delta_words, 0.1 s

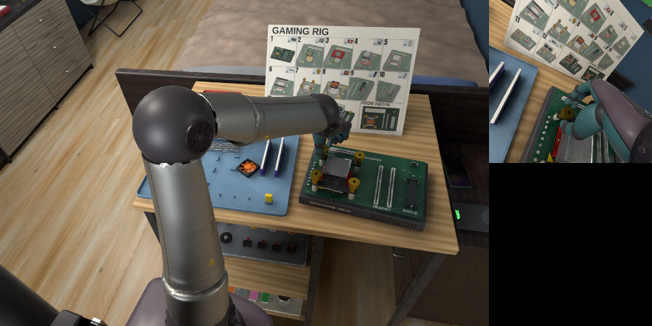R 148 665 652, 0 100 1, 47 0 88, 30, tips 15 24 124, 24 69 125, 7 69 125, -10 40 66, -22 39 60. Base. Camera 774, -6 73 68, 100 8 0

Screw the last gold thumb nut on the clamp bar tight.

R right 0 close 11t500508500i500492500m500491500r500500500l500500500
